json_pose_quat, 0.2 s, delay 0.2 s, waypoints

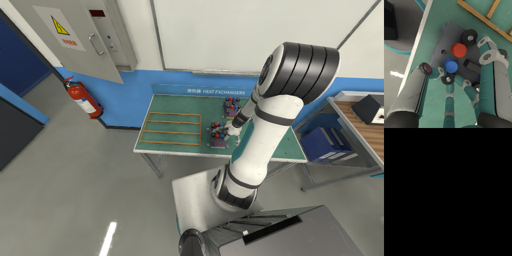R 387 -182 96, 13 12 -98, 68 -74 0, 22, tips 0 -18 145, 89 -29 145, 15 13 146, -7 18 146, -89 -29 145. Base. Camera 11 166 828, 56 -16 -82, -27 -96 0
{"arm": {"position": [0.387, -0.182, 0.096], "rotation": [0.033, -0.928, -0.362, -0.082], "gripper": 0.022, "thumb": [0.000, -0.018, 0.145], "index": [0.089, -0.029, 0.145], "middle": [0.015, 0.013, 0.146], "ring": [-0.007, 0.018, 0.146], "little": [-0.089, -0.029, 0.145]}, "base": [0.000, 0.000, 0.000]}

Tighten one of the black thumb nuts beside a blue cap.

{"arm": {"position": [0.387, -0.183, 0.097], "rotation": [0.034, -0.925, -0.370, -0.082], "gripper": 0.008, "thumb": [0.000, -0.011, 0.142], "index": [0.089, -0.029, 0.146], "middle": [0.008, 0.009, 0.143], "ring": [-0.005, 0.010, 0.143], "little": [-0.090, -0.029, 0.145]}, "base": [0.000, -0.001, 0.000]}
